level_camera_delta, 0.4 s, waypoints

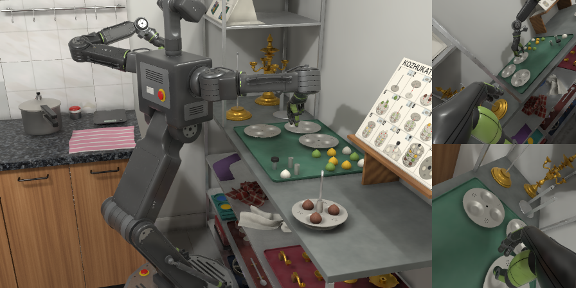R 332 695 1971, 11 99 -7, -20 9 98, 26, tips 15 27 125, 23 67 126, 7 68 125, -10 40 66, -21 39 59. L -210 487 2191, 16 99 -2, -98 16 8, 96, tips 15 12 123, 21 -106 124, 4 -106 125, -13 -107 122, -28 -104 102. Base. Camera 800, 0 37 93, 100 1 0

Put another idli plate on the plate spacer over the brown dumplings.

R510517497495449500499t500500500i500499500m500500500r500500500l500500500 L500500500500500500500 B500500500
